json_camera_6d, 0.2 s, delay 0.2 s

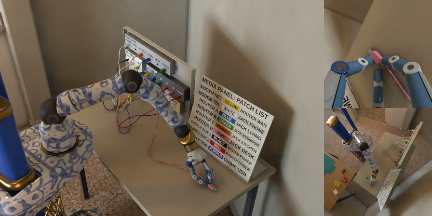R 202 317 1611, 45 89 2, -47 22 86, 18, tips 0 -19 147, 14 7 147, -13 8 147. Base. Camera 2030, 0 -80 -60
{"arm": {"position": [0.202, 0.317, 1.611], "rotation": [-0.762, 0.392, -0.516, -0.468, 0.217, 0.857], "gripper": 0.018, "thumb": [0.000, -0.019, 0.147], "index": [0.014, 0.007, 0.147], "middle": [-0.013, 0.008, 0.147]}, "base": [0.000, 0.000, 0.000]}

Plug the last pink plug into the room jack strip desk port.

{"arm": {"position": [0.205, 0.330, 1.615], "rotation": [-0.760, 0.395, -0.516, -0.467, 0.219, 0.857], "gripper": 0.018, "thumb": [0.000, -0.019, 0.147], "index": [0.014, 0.007, 0.147], "middle": [-0.014, 0.007, 0.147]}, "base": [0.000, 0.000, 0.000]}
